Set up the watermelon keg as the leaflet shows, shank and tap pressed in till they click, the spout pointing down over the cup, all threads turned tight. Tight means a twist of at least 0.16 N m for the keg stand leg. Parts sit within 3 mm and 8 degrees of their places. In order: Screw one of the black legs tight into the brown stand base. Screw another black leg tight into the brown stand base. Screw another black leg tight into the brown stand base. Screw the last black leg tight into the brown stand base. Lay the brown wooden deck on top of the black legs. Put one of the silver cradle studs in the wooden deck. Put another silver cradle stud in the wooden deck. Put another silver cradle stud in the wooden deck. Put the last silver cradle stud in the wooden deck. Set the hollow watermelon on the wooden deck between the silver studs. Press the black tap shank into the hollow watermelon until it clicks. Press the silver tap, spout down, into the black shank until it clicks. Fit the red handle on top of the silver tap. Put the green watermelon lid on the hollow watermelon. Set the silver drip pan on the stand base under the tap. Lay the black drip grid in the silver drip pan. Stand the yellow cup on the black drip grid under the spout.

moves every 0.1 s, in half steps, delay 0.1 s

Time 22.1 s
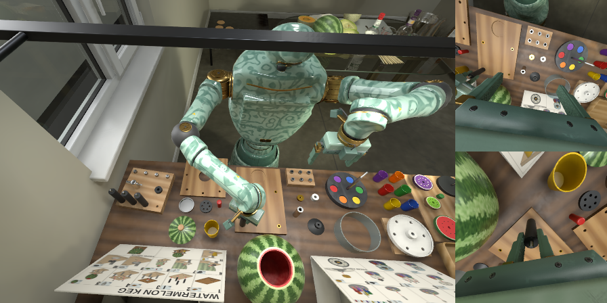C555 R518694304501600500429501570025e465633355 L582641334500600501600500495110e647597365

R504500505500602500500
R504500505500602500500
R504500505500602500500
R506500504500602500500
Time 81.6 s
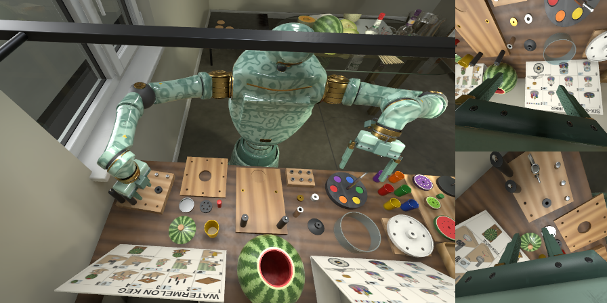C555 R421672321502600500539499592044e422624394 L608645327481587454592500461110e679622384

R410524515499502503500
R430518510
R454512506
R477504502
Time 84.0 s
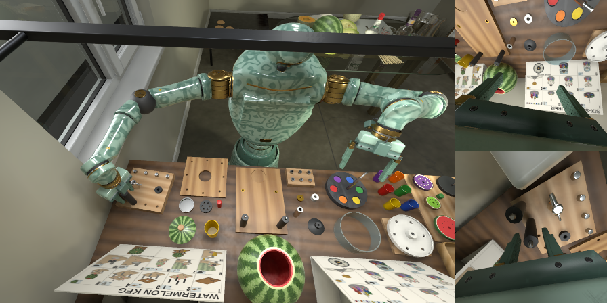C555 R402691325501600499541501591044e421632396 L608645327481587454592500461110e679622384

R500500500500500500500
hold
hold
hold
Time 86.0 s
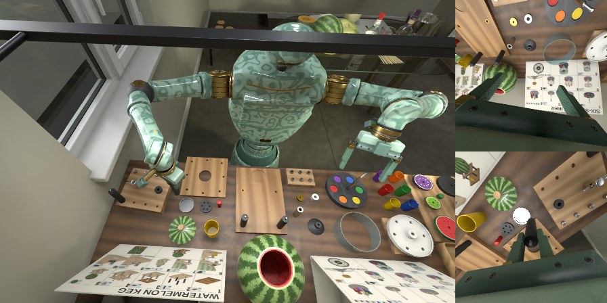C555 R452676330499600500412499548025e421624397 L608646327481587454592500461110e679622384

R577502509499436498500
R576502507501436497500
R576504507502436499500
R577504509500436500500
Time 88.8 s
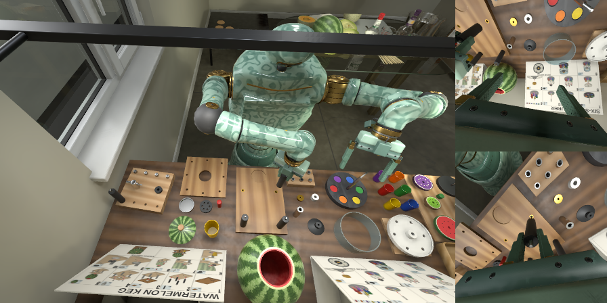C555 R558678341501600500584500447025e486611355 L608646327481587454592500461110e679622384

R499500503
hold
R498506501
R499520498
R499538498
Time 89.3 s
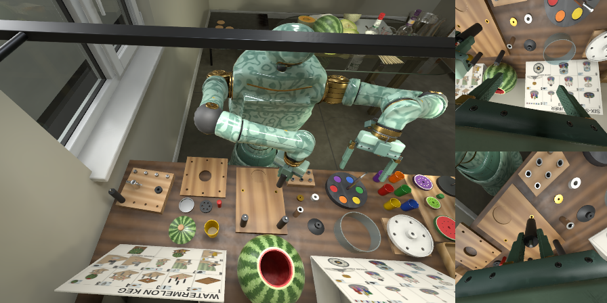C555 R557680341501600500584499446025e486613355 L608645327481587454592500461110e679622384

R499552498
R500548500
R501534502
R499522503
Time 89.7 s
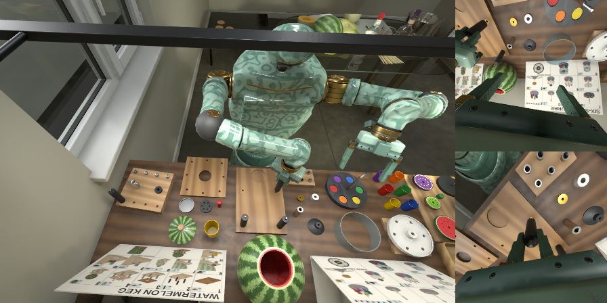C555 R557690340501600501584500446025e487619353 L608646327481587454592500461110e679622384

R499514503
R500510500
R500510500
R499506503
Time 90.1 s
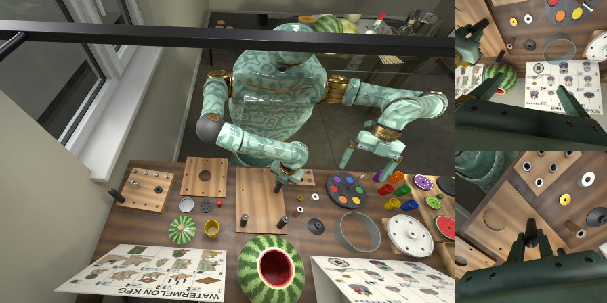C555 R557693340501600500584499446025e487620353 L608645327481587454592500461110e679622384

hold
hold
R499504503500544500500
R499504503500588500500
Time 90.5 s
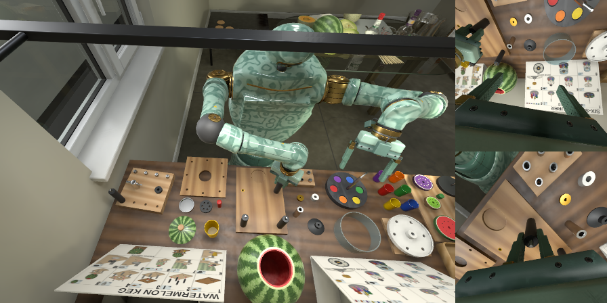C555 R557693340501600500576500435025e487621352 L608646327481587454592500461110e679622384

R499504503500604500500
R499504503500606500500
R501504502500606500500
R501504502500606500500
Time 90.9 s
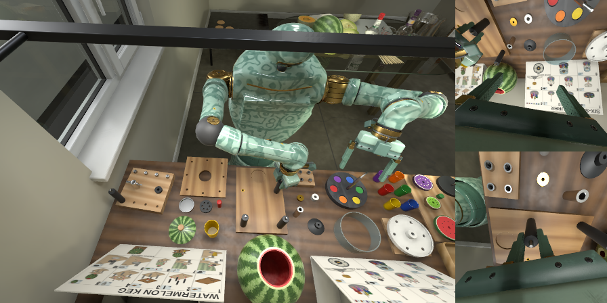C555 R557693340501600501517501401025e487623352 L608646327481587454592500461110e679622384

R501504502500604500500
R501504502500604500500
R501504502500606500500
R501504502500606500500
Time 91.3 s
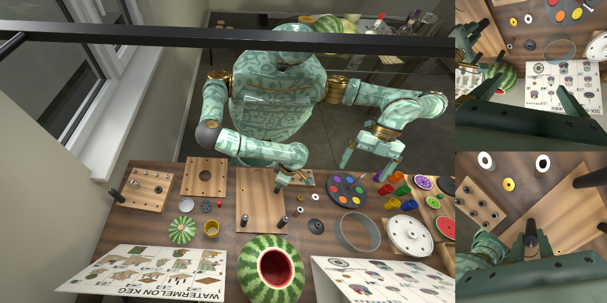C555 R557693340501600501433501426025e486627351 L608645327481587454592500461110e679622384

R501502502500606500500
R501502502500606500500
R501502502500606500500
R501502502500606500500
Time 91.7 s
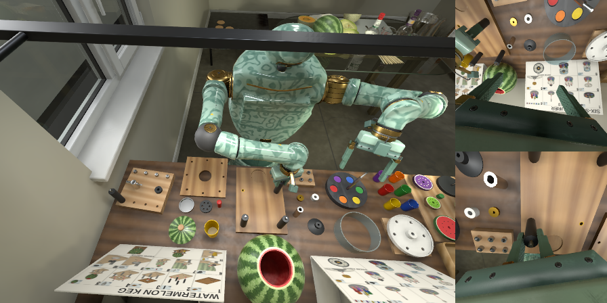C555 R557693340501600501400501497025e485631351 L608645327481587454592500461110e679622384

R501502502500606500500
R501502502500606500500
R501502502500604500500
R501502502500604500500
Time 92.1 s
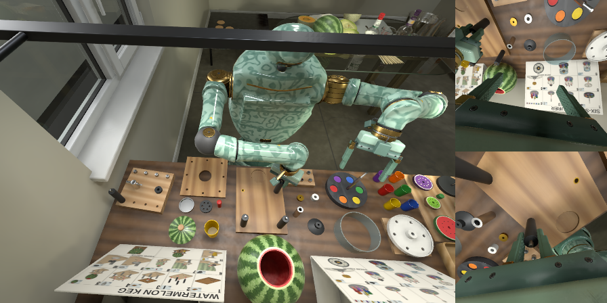C555 R557694340501600501428500570025e485635351 L608645327481587454592500461110e679622384

R501502502500606500500
R501502502500606500500
R501502502500606500500
R501502502500598500500
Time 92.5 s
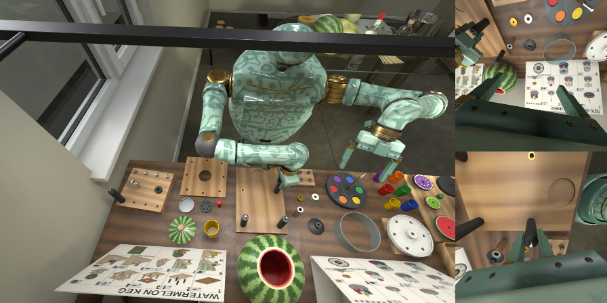C555 R557694340501600501501499600025e485640351 L608645327481587454592500461110e679622384

R502502504500562500500
hold
hold
hold
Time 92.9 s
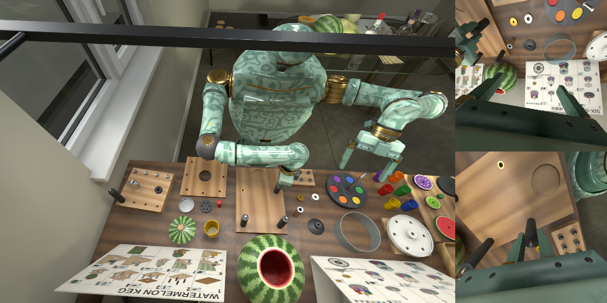C555 R557694340501600501527499596025e485642351 L608645327481587454592500461110e679622384

R501498502
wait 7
R501498502500500500510
hold
hold
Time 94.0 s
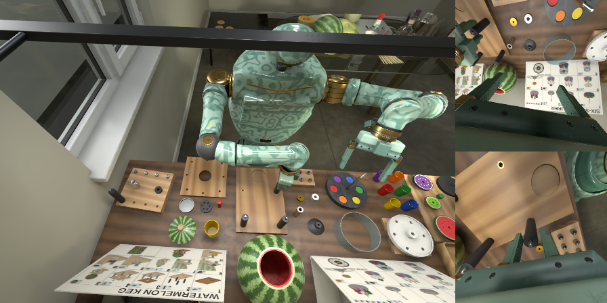C555 R557693340501600501527499596035e485642351 L608645327481587454592500461110e679622384

R498500501
R498500501500490500500
R500502500500454500500
R501502502500416500500
R499500503500400500500
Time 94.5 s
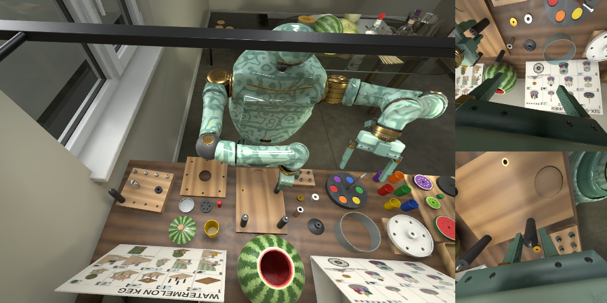C555 R557694340501600501503499600035e485640351 L608646327481587454592500461110e679622384

R499500503500400500500
R500500500500400500500
R500498500500398500500
R499498503500398500500
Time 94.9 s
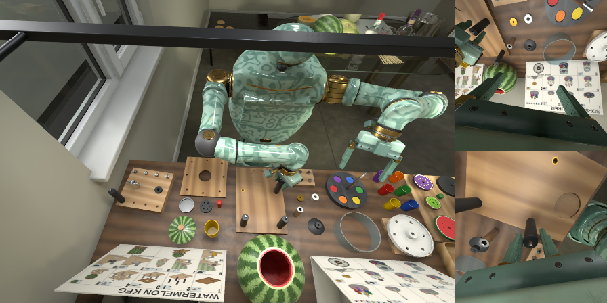C555 R557694340501600501432500573035e485634351 L608646327481587454592500461110e679622384

R499498503500400500500
R500498500500400500500
R500498500500398500500
R498498501500398500500
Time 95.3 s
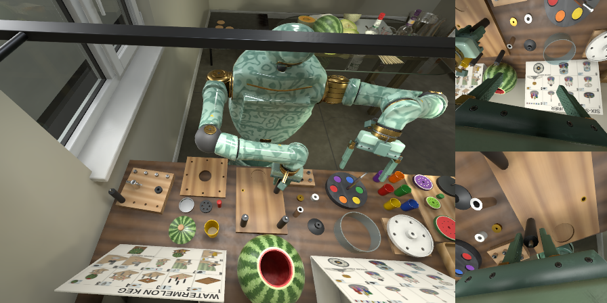C555 R558694341501600501400501504035e485629351 L608646327481587454592500461110e679622384

R498500501500400500500
R500500500500400500500
R500498500500398500500
R500498500500398500500
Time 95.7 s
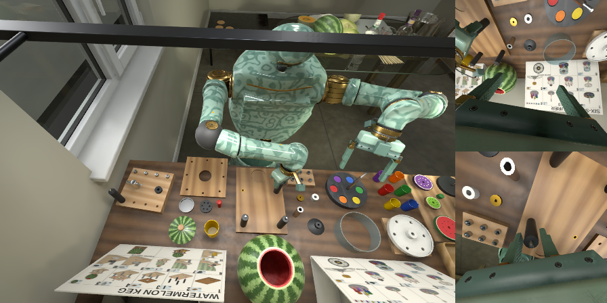C555 R557694340501600500426501432035e486625352 L608646327481587454592500461110e679622384

R499498503502400499500
R498498501500400500500
R500498500500400500500
R501500502500398500500
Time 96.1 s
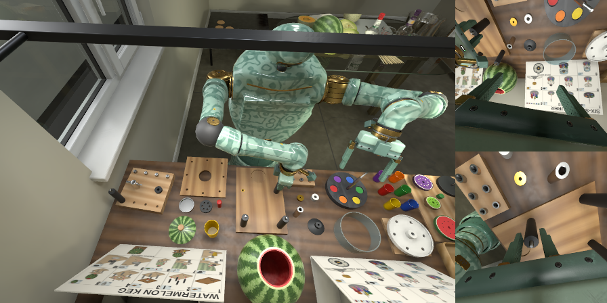C555 R557694341501600500495500400035e487622352 L608645327481587454592500461110e679622384

R500500500500398500500
R498498501500400500500
R498498501500400500500e500500500
R501498502502398499500
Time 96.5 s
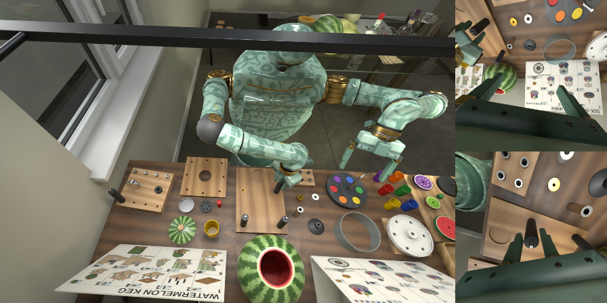C555 R557694340501600500567499426035e487620353 L608645327481587454592500461110e679622384

R500500500502408499500
R500500500500446500500
hold
hold
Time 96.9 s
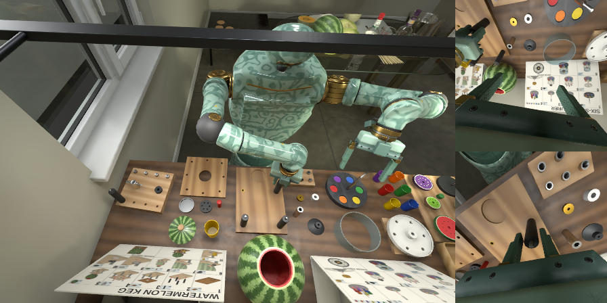C555 R557694340501600501596499470035e488619353 L608646327481587454592500461110e679622384

R499498503500500500479
hold
hold
hold
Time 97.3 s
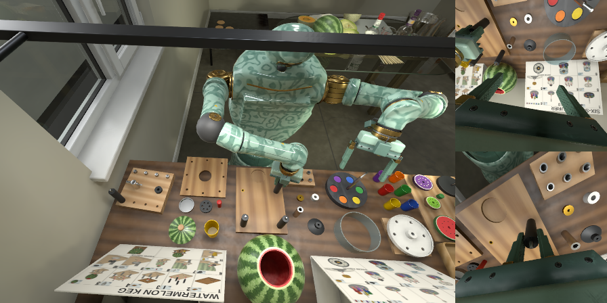C555 R557694341501600501596499471025e488619353 L608646327481587454592500461110e679622384

R500500500500512500500
R500500500500550500500
R500500500500588500500
R500500500500602500500
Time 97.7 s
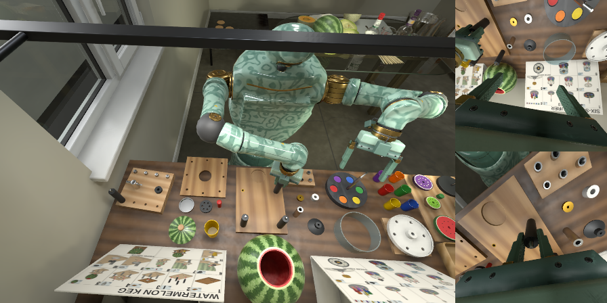C555 R557694341501600501585499447025e487620352 L608645327481587454592500461110e679622384

R498500501500604500500
R498500501500606500500
R498500501500606500500
R498498501500606500500
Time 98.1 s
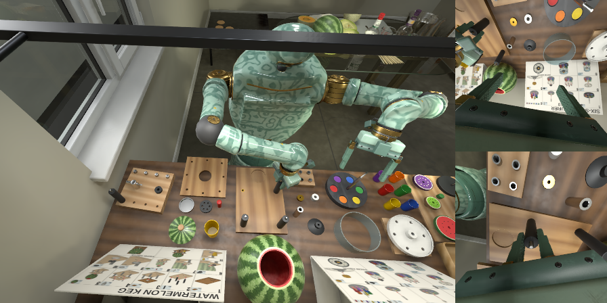C555 R558694341501600501520500402025e486623352 L608646327481587454592500461110e679622384

R498498501500606500500
R499498503500604500500
R499498503500604500500
R499498503500606500500
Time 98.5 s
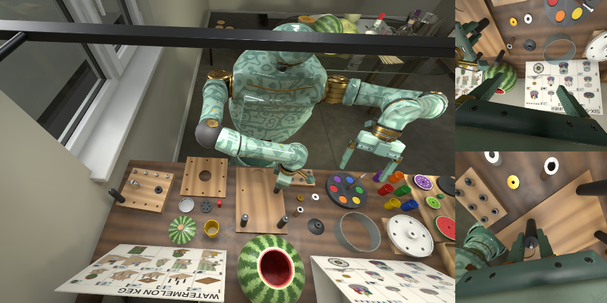C555 R557694340501600500443501418025e486626352 L608646327481587454592500461110e679622384

R499498503500606500500
R499498503500604500500
R501498502500606500500
R502498504500606500500
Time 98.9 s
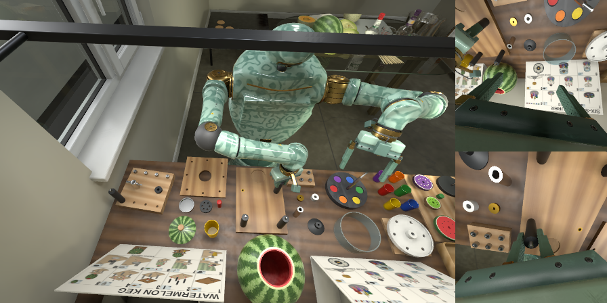C555 R557694340501600500401501485025e485630351 L608646327481587454592500461110e679622384

R502498504500604500500
R502498504500604500500
R502498504500606500500
R502498504500606500500
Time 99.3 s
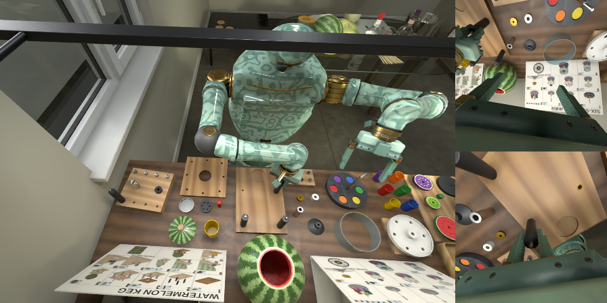C555 R557694340501600500422500562025e485634351 L608646327481587454592500461110e679622384

R503498503500604500500
R503498503500604500500
R503498503499604498500
R503498503499604498500
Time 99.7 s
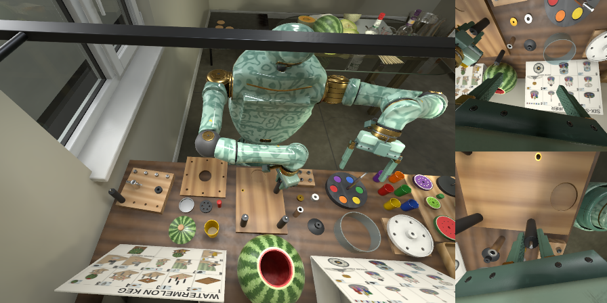C555 R557694340501600501481499598025e485638351 L608645327481587454592500461110e679622384

R503498503499594498500
R503498503499556498500
R503498503499518498500
hold
